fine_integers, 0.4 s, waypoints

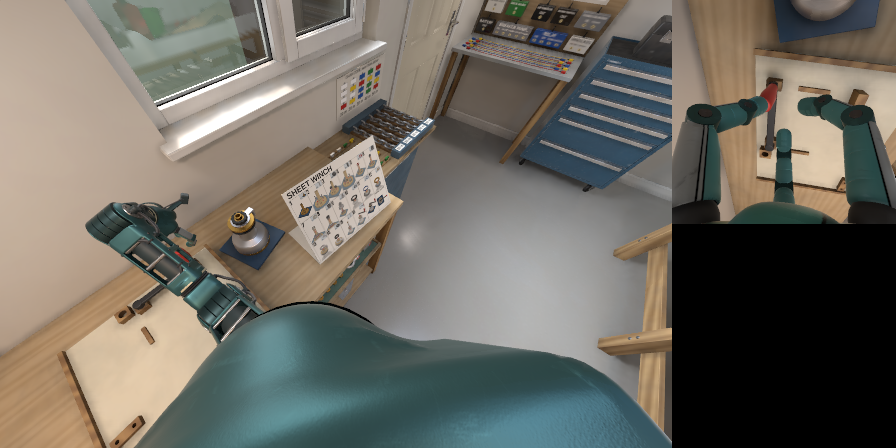R 556 298 197, 11 3 -99, -99 -10 -12, 37, tips 0 -28 151, 22 13 151, -23 13 150. Base. Camera 97 -24 768, 53 -19 -83, -33 -94 0
55616,29800,19681,-22595,20409,-1028,3697,0,-2843,15086,2217,1280,15052,-2279,1316,15029,0,0,0

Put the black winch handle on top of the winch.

52492,39550,13543,-25437,16774,-1012,4705,0,-3190,15255,2794,1567,15217,-2752,1600,15195,1,0,-3
